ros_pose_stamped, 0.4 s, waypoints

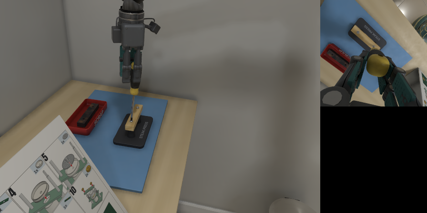R 723 -346 1053, 2 0 -100, -71 71 -1, 31. Base. Camera 346 209 1360, 38 -76 -53, -88 -48 7
pose: {position: {x: 0.7232, y: -0.3455, z: 1.0533}, orientation: {x: -0.382, y: 0.924, z: -0.004, w: 0.010}}
gripper: {position: 0.0313}
base: {forward: 0.0000, left: 0.0000, turn_left: 0.000}

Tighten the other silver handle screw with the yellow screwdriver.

pose: {position: {x: 0.7194, y: -0.3465, z: 1.0628}, orientation: {x: -0.614, y: 0.789, z: 0.003, w: 0.003}}
gripper: {position: 0.0216}
